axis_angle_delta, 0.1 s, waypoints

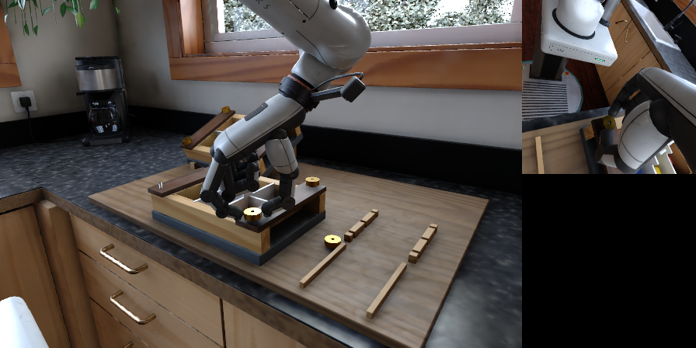R 481 -10 88, 0 0 -100, -81 59 0, 14, tips 23 41 154, 25 91 156, 9 62 91, -14 59 81, -31 59 74. Base. Camera 147 -382 334, 65 68 -33, 71 -70 -3

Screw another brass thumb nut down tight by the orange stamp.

position: -0.1 0.0 0.0; rotation: 0.00 -0.04 1.00 4.2; gripper: 1.4; thumb: 0.0 0.1 0.0; index: -0.1 0.1 0.0; middle: 0.0 -0.1 0.7; ring: 0.0 -0.4 0.4; little: 0.0 -0.1 0.2
base: 0.0 0.0 0.0
